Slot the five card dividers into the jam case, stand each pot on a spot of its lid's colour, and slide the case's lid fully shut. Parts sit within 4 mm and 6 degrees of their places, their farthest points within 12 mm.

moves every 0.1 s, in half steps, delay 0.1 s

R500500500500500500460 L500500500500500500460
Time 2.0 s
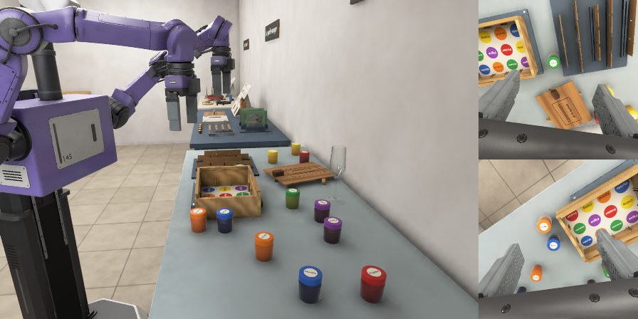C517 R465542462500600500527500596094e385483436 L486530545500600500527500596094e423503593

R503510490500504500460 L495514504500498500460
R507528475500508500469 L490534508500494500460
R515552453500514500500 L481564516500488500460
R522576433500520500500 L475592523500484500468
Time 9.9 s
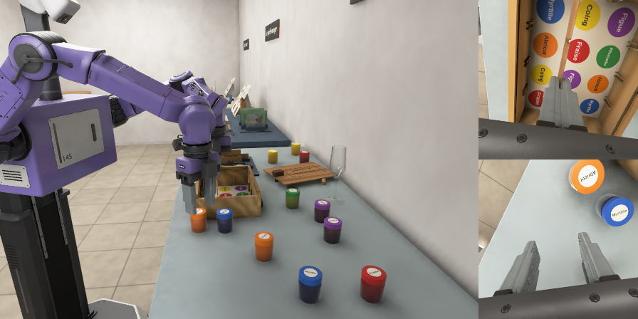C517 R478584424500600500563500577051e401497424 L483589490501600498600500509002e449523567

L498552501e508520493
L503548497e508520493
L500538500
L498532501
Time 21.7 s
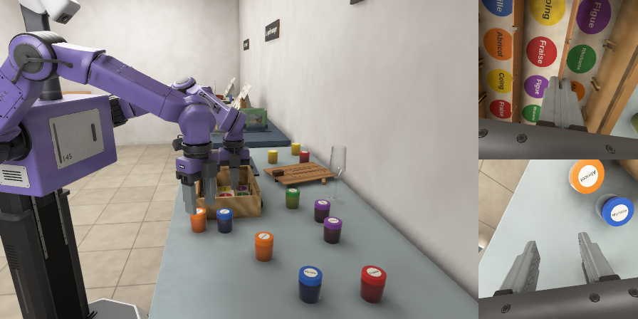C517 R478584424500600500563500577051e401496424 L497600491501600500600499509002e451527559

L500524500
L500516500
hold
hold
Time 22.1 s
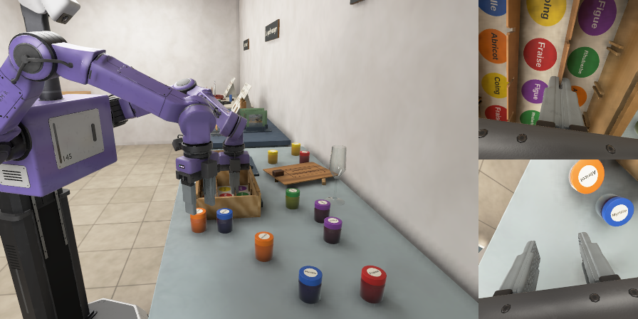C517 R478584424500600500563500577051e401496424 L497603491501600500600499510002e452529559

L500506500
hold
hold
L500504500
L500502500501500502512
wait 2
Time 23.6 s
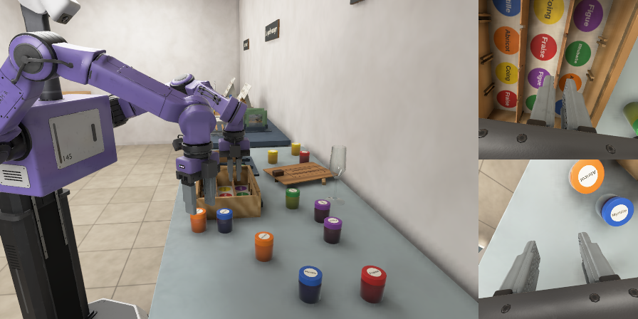C517 R478584424500600500563500577051e401497424 L497588491500600500599500510014e450522560

L486482540500468500500
L483494552500458500500e484484552
L480498562500452500500
L477500566500450500500
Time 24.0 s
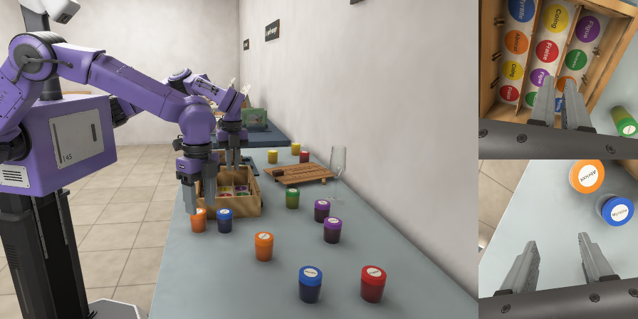C517 R478584424500600500563500577051e401497424 L495585497501600500596499527014e447519567

L476500568500448500500
L478500567500448500500
L478500567501448502500
L478500567501448502500e472494559
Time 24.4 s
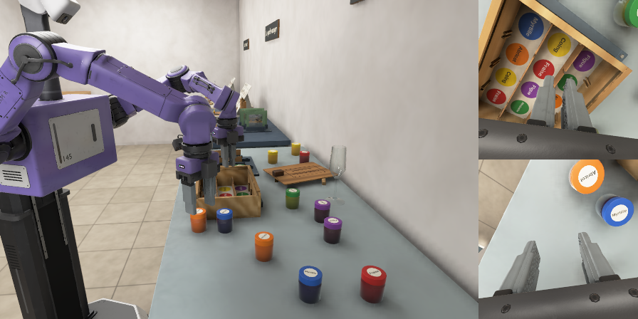C517 R478584424500600500563500577051e401497424 L492585507501600500587499550014e444517575

L476500568501448502500
L476500568500448500500
L475500566500448500500
L477500566500448500500
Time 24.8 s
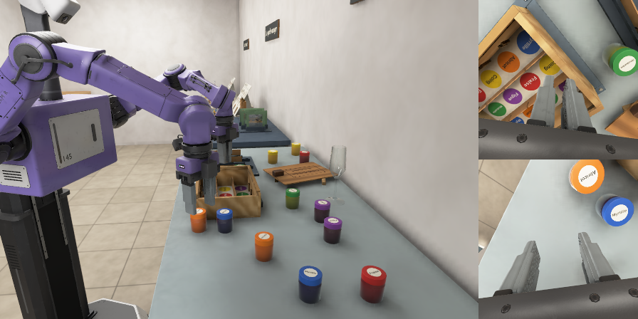C517 R478584424500600500563500577051e401497424 L488585519501600500567500575014e437515586

L477500566501448502500
L477500566501448502500
L478500567501448502500e462510554
L478500567500448500500
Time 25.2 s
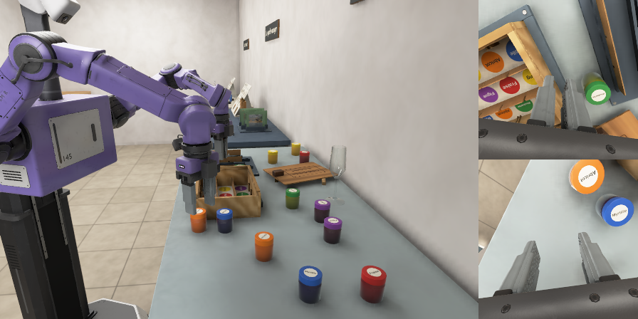C517 R478584424500600500563500577051e401497424 L485585528501600500546500589014e433515592

L478500567500448500500
L475500566500448500500
L477500566501450502500
L478502563501452502500
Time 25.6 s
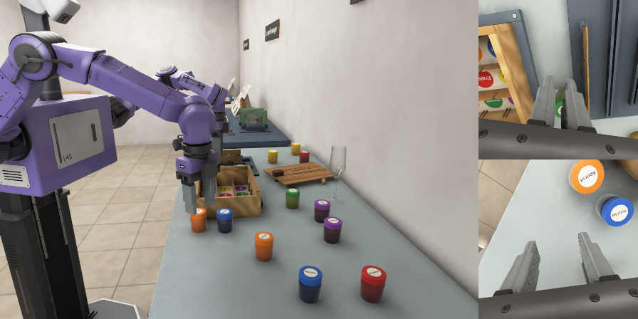C517 R478584424500600500563500577051e401497424 L481585540501600500515500599014e424518603

L483514552501460502500
L484528541500468500500
L491542525502480499500e490530519
L495548513
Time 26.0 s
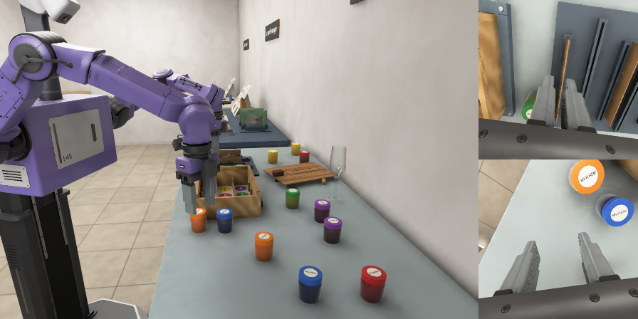C517 R478584424500600500563500577051e401497424 L478588548500600500493500600014e420522609

L498538505
hold
hold
hold
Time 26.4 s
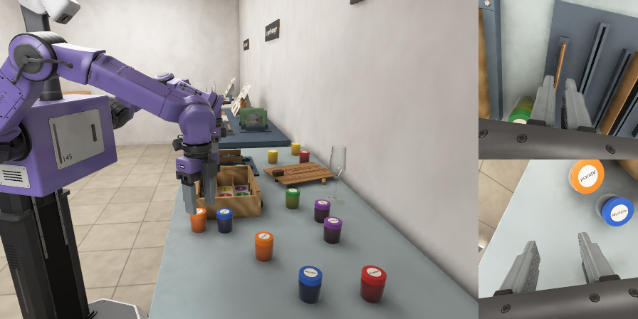C517 R478584424500600500563500577051e401497424 L477593549501600500490500600014e420524609

hold
L515506500
L530512501499500503500
L545518503
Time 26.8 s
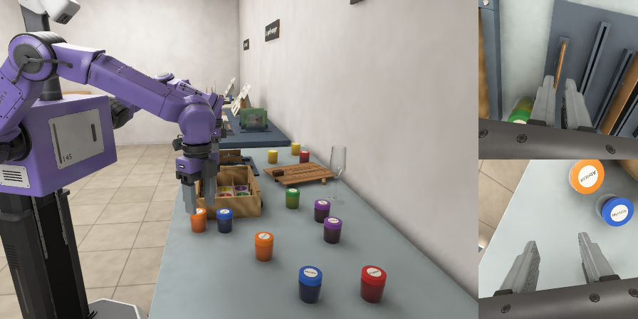C517 R478584424500600500563500577051e401497424 L479594550500600501490500600014e421524608

L549524504
L543530504
L531536502
L518536501
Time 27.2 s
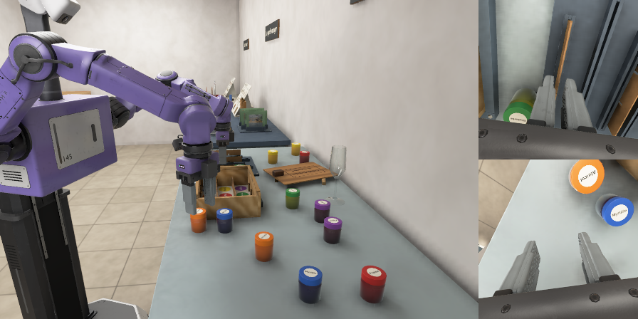C517 R478584424500600500563500577051e401497424 L486598550499600500490500600014e426523604

L509532501
L503522501
hold
hold
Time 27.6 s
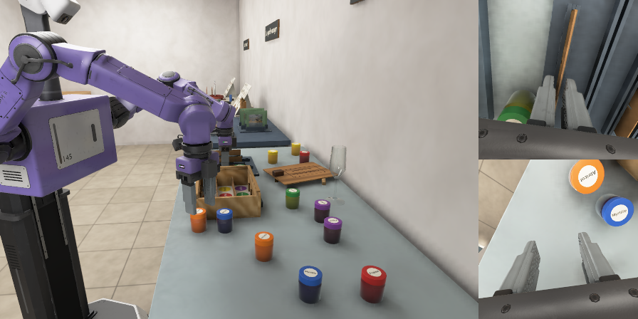C517 R478584424500600500563500577051e401497424 L487603550499600500490500600014e427523603

L500502500500500500486
hold
hold
hold
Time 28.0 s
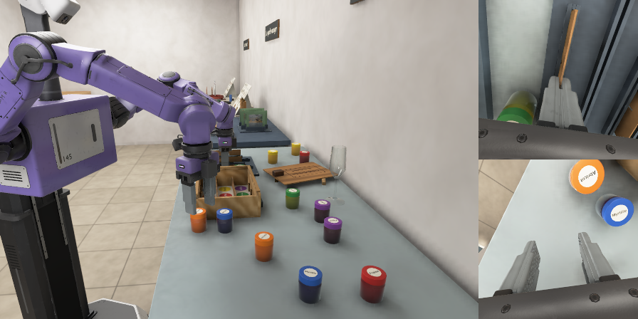C517 R478584424500600500563500577051e401497424 L487603550499600500490500600002e427523603

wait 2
L500476500
L501448497e490492506
L500414483
L501394465
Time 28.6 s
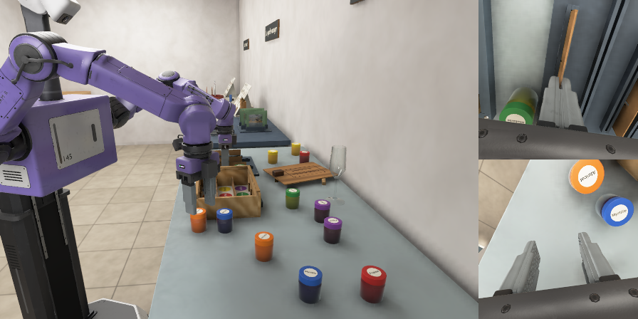C517 R478584424500600500563500577051e401497424 L487599550499600500490500600002e427523604

L502390436
L504400410
L505426386500500500500e534440419
L507452370e542452407
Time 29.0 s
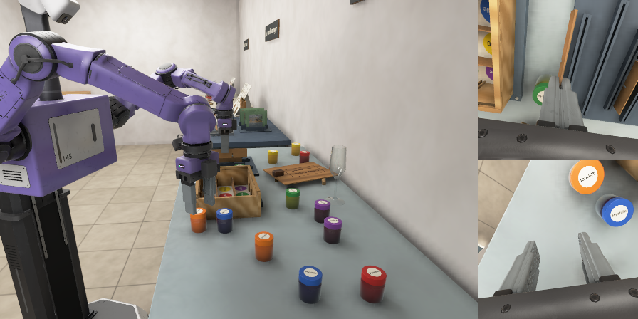C517 R478584424500600500563500577051e401497424 L488582540499600500490500600002e427515599

L505476360e547464399
L506490355e547472392
L505496353e545480387
L505500353e541488384
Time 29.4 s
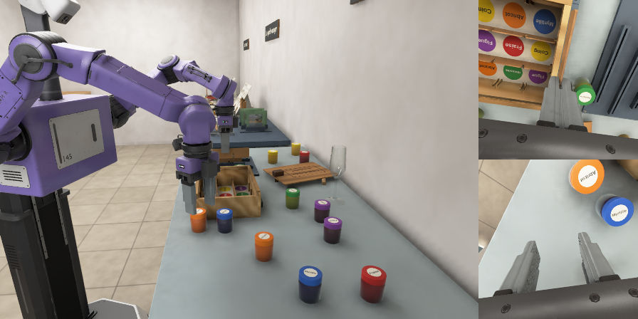C517 R478584424500600500563500577051e401497424 L489577516499600501490499600002e436507578

L507500353e535496380
L508502354e530504378
L506502357e526510377
L505502364e519516382
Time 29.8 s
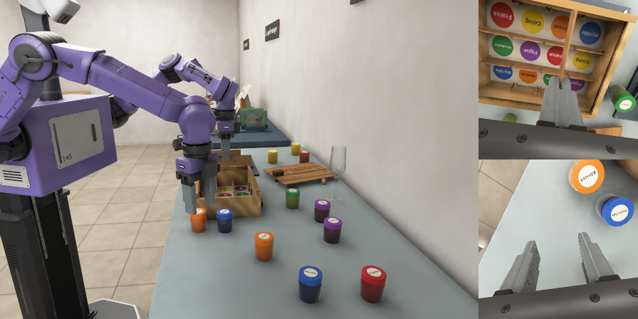C517 R478584424500600500563500577051e401497424 L491577493499600501490499600002e442506559

L503510386
L504518414
L502530447
L503536475
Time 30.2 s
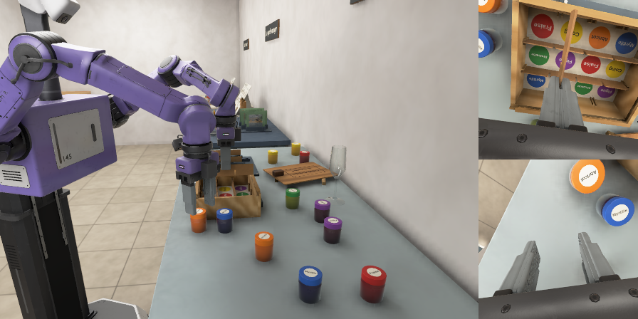C517 R478584424500600500563500577051e401496424 L491580477499600500490500600002e444509545

L501532493
L502518499
hold
hold
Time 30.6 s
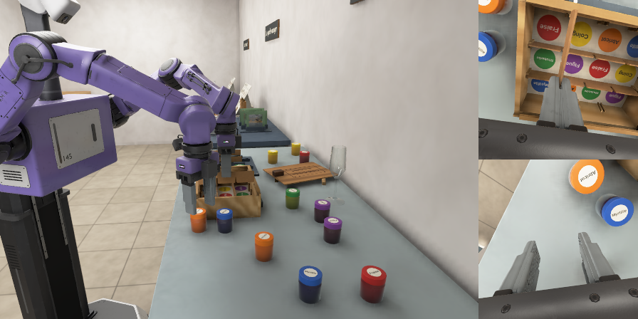C517 R478584424500600500563500577051e401496424 L492583476500600500490500600002e445511543

hold
L501510502
L501518502
L501532502
L501540502
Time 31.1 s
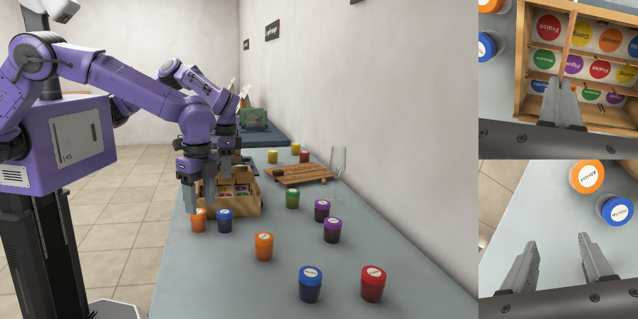C517 R478584424500600500563500577051e401496424 L492585476500600500490500600002e445511543

L501546502e511520500
L500546500e511522500
L500542500e509520501
L500536500499500498500e506516500
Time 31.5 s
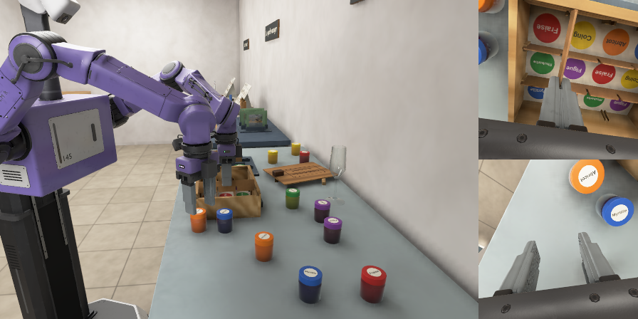C517 R478584424500600500563500577051e401496424 L492591476499600500490500600002e446514543

L500532500e506514498
L498528501
L498526501
L498526501
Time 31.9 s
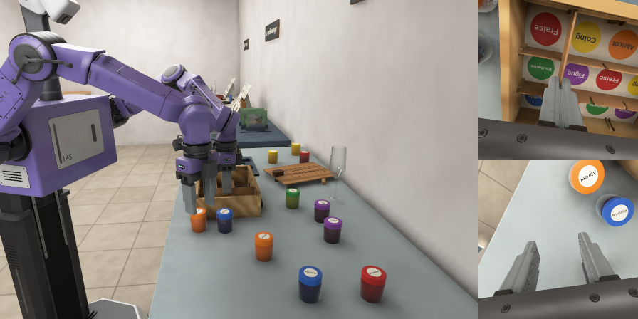C517 R478584424500600500563500577051e401497424 L492597476500600500490500600002e447516543

L500526500
L500526500
L500526500
L500526500
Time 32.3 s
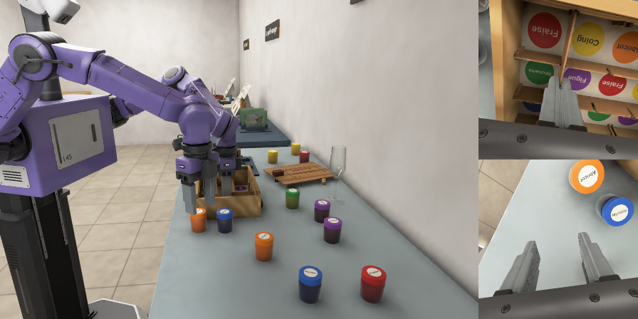C517 R478584424500600500563500577051e401497424 L492601476500600500490500600002e448518542

hold
L500510500
hold
hold
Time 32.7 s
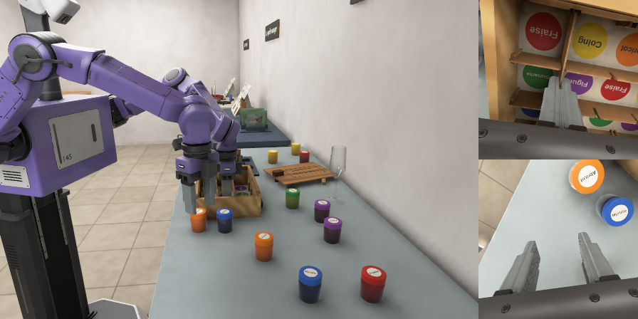C517 R478584424500600500563500577051e401497424 L492603476500600499490500600002e448519542

L500504500
L500502500502500499512
hold
L502492499
L500456500
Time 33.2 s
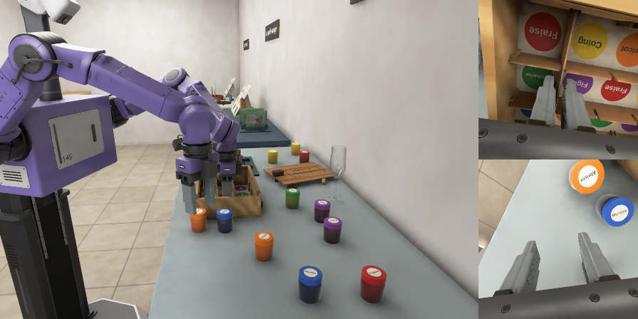C517 R478584424500600500563500577051e401497424 L492604476500600500490500600014e448519542

L500420500e488468513
L500398500e485460515
L499402503e485464515
L497428519
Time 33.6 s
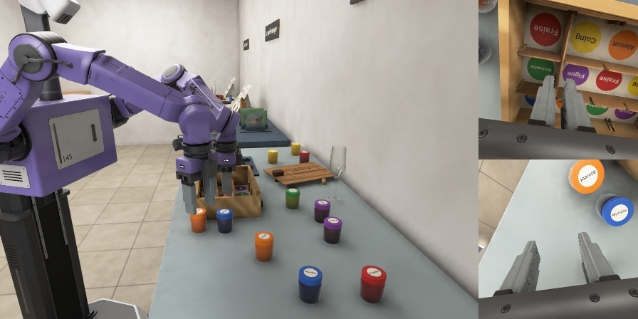C517 R478584424500600500563500577051e401497424 L492595476500600500490500600014e447515543

L493458542500500500500
L485482575
L481494607
L477498628e478478621
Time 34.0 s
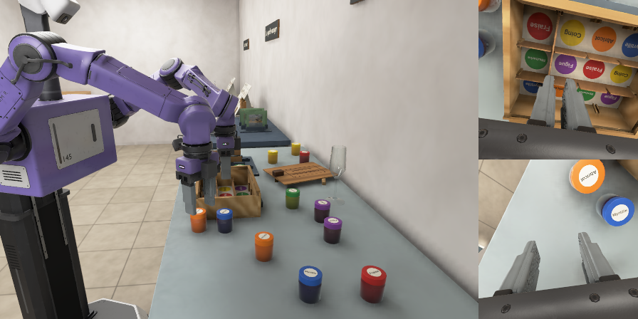C517 R478584424500600500563500577051e401497424 L491585481500600500490500600014e445510549

L475498640e473486630
L475500644e466494633
L474500647e457502632
L474502647e450510631
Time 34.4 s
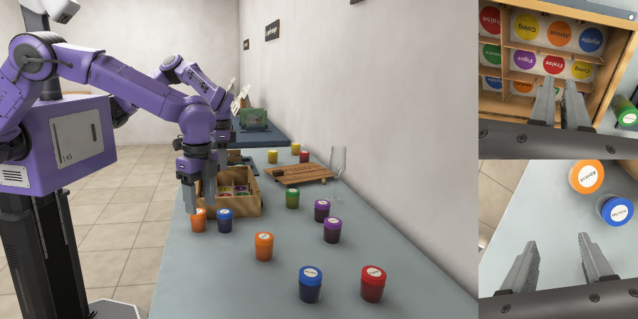C517 R478584424500600500563500577051e401497424 L487585505501600500490500600014e439507574

L474500647e444520627
L474500647e438528623
L474502647e433540620
L474502647e427554616
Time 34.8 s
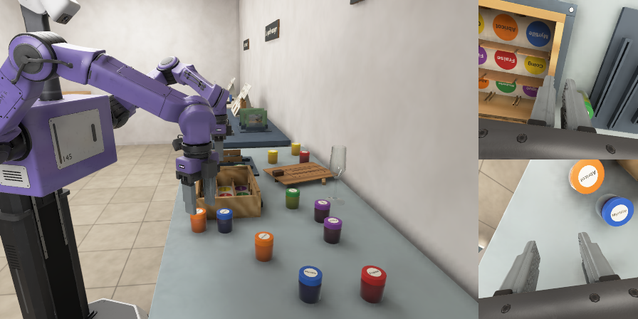C517 R478584424500600500563500577051e401497424 L482585528501600499490501600014e429511594

L474502647e422570612
L474502647e421598608
L473502645e422634601
L474502642e426660584
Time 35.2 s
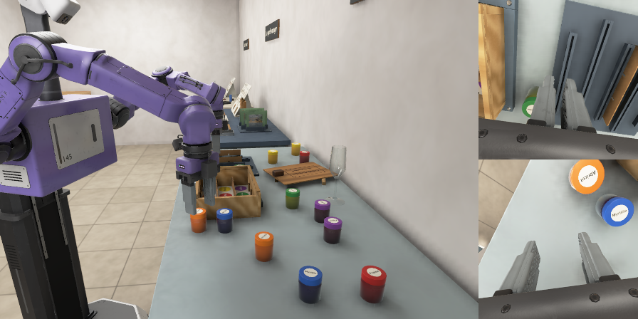C517 R478584424500600500563500577051e401497424 L478585552501600499490501600014e416525612

L476506637e430666561
L479518619503498501500e440640538
L484532593e450604520
L490544560
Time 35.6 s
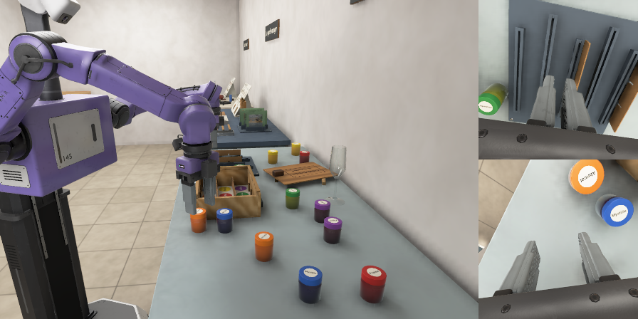C517 R478584424500600500563500577051e401496424 L474586572501600498490502600014e406549620

L494548533
L497538514
hold
hold
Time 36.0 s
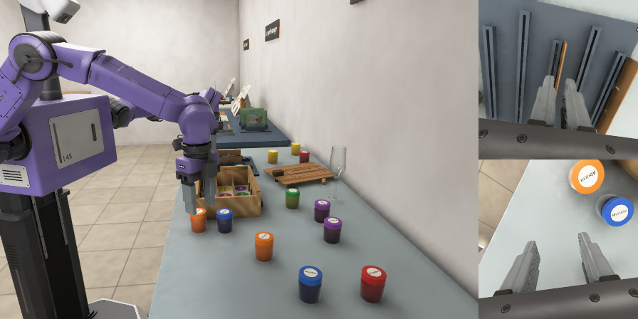C517 R478584424500600500563500577051e401496424 L473592577500600499490501599014e403554621

hold
hold
L514506503
L529510503
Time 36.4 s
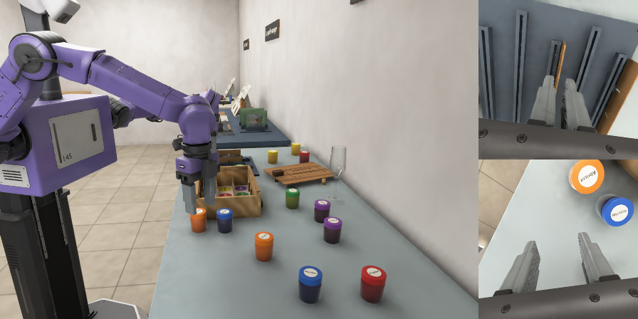C517 R478584424500600500563500577051e401496424 L473593577500600500490500599014e403554621

L543518504
L550524506
L543530504
L532534504
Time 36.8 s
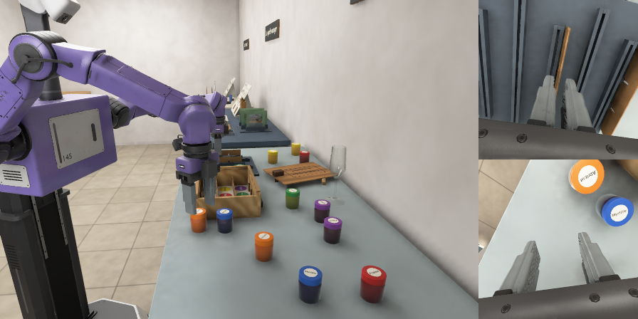C517 R478584424500600500563500577051e401496424 L480597578499600500490500599014e408546619

L519536503
L507534501
L503522501
hold
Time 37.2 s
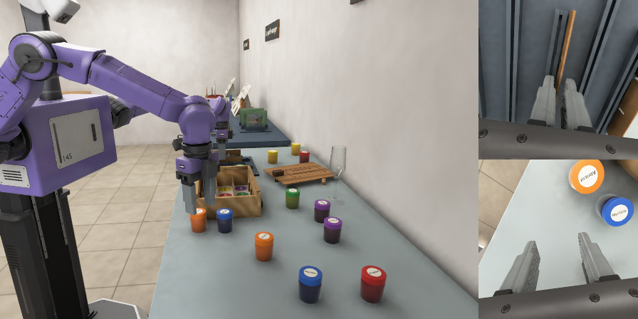C517 R478584424500600500563500577051e401496424 L483602579500600500490500599014e409544619

hold
L500502500500500500486
L500500500
hold
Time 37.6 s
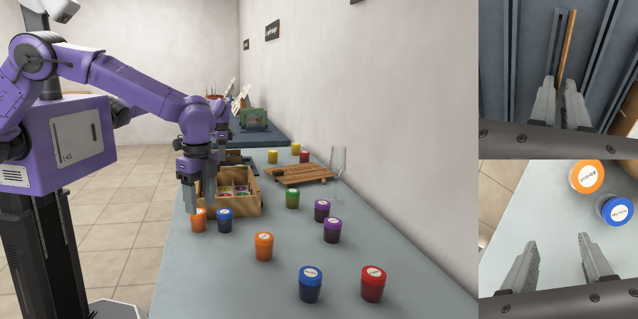C517 R478584424500600500563500577051e401496424 L483603579500600500490500599002e409544619

hold
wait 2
L499474498
L500446496
L500412485
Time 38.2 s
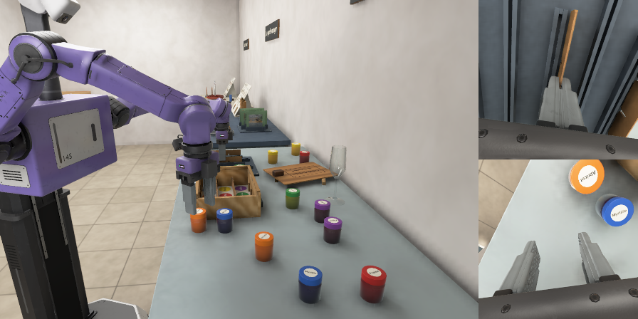C517 R478584424500600500563500577051e401496424 L483601579500600500490500599002e409544619

L502392467
L505388438
L507400411
L509428384
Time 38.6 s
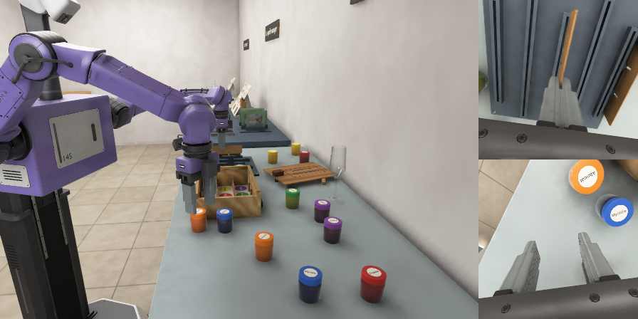C517 R478584424500600500563500577051e401496424 L483585573500600500490500599002e413534616

L508456367e558404435
L508480356e562416425
L510492351e565426415
L510498349e566436408
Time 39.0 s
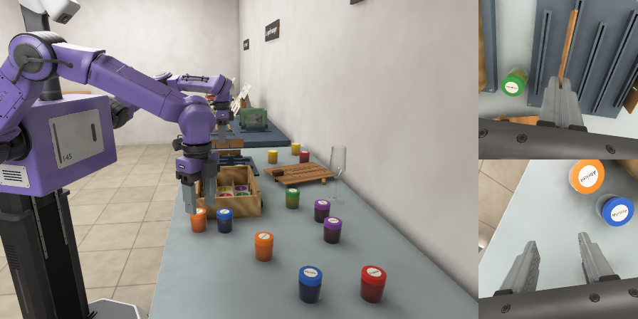C517 R478584424500600500563500577051e401497424 L485578553500600501490499599002e423519605

L511500347e565446400
L509502347e563456394
L510502349e558464388
L510502349e553472386
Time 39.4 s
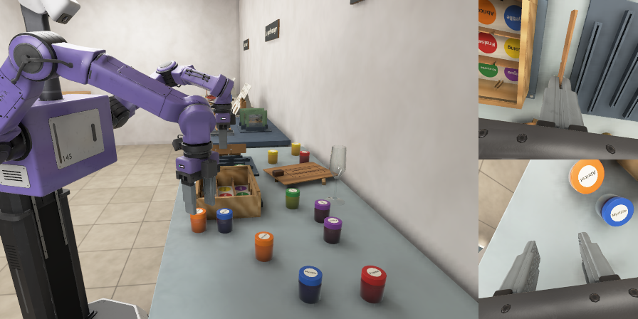C517 R478584424500600500563500577051e401497424 L487577529499600501490499599002e433510588

L510502349e549480381
L510502351e543488379
L511502357e537496379
L509510380e529504397
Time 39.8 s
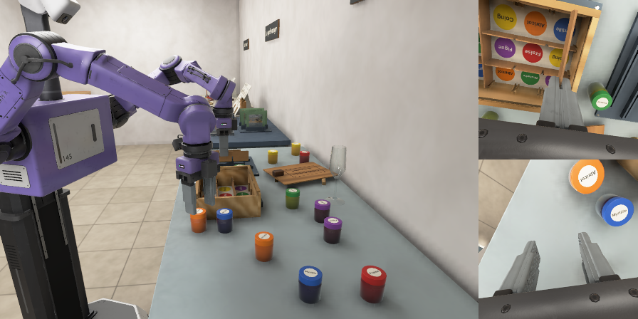C517 R478584424500600500563500577051e401496424 L489578505499600501490499599002e441507569

L507518406e521510420
L504530442e516516450
L504538472
L503530492
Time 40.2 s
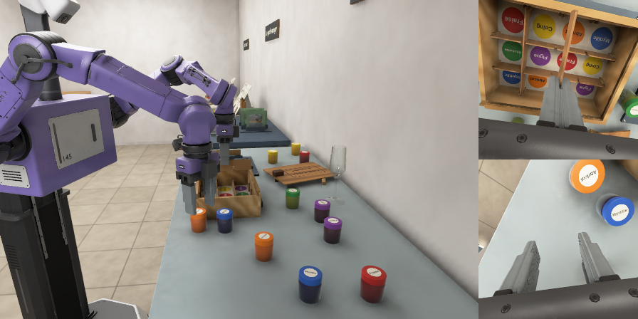C517 R478584424500600500563500577051e401497424 L490580492499600501490499599002e443509559

hold
L500506500
hold
hold
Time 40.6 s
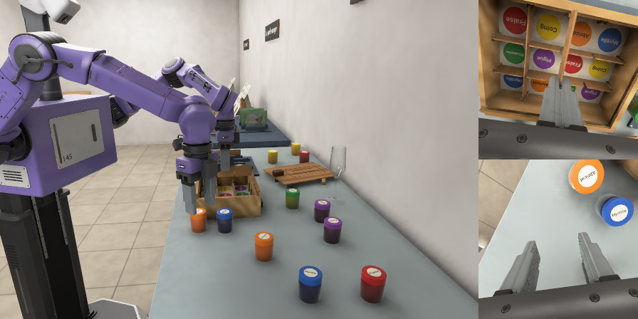C517 R478584424500600500563500577051e401497424 L490584490500600500490500599002e444510558

hold
L500510500500502500500
L502518499
L500532500
L500540500
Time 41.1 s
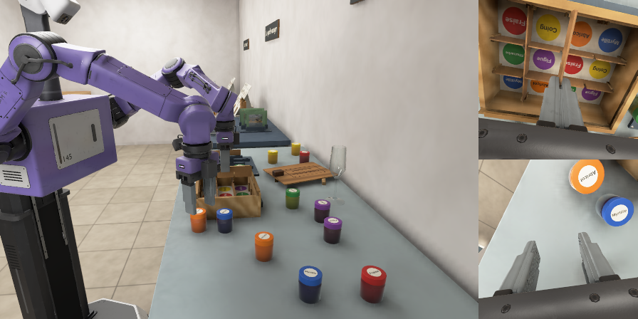C517 R478584424500600500563500577051e401497424 L490585490500600500490500600002e444511558

L500546500
L500546500499500498500
L500542500e511520500
L501538502
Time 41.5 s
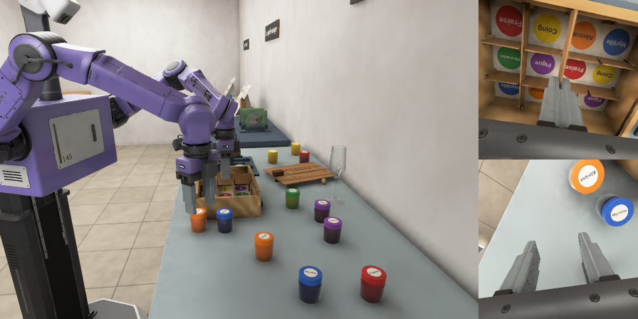C517 R478584424500600500563500577051e401497424 L490592490500600500491500600002e446513557

L500532500
L500528500
L498526501
L498526501
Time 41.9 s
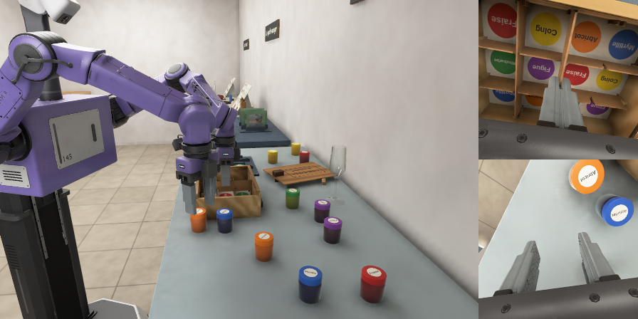C517 R478584424500600500563500577051e401497424 L490597490500600500490500600002e447516557

L500526500
L500526500
L500526500
L500526500
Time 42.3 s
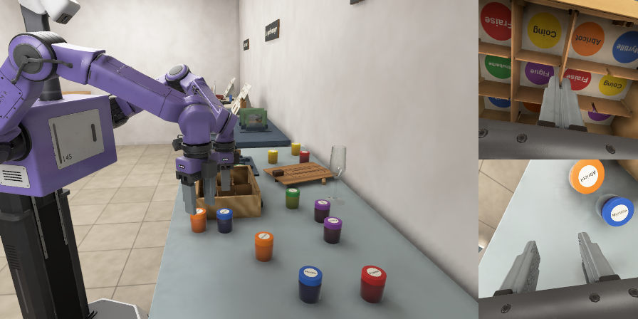C517 R478584424500600500563500577051e401497424 L490601490501600500491500600002e448517557

hold
hold
hold
hold
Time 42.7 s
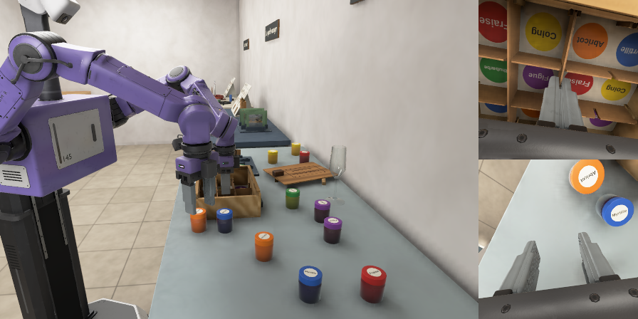C517 R478584424500600500563500577051e401497424 L490603490500600500491500600002e448518556

hold
L500504500502500499512
hold
L502500499
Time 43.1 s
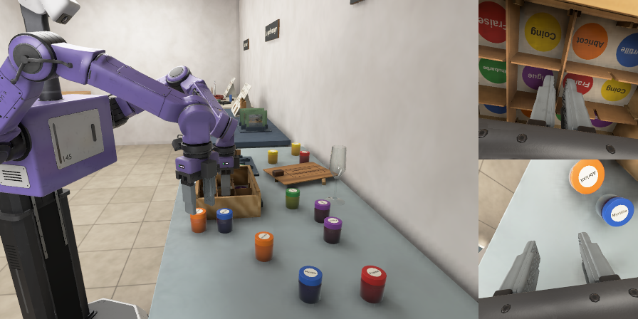C517 R478584424500600500563500577051e401497424 L490604491500600500491500600014e448518556

hold
L500490500
L500458500e494486511
L500422500e486472514
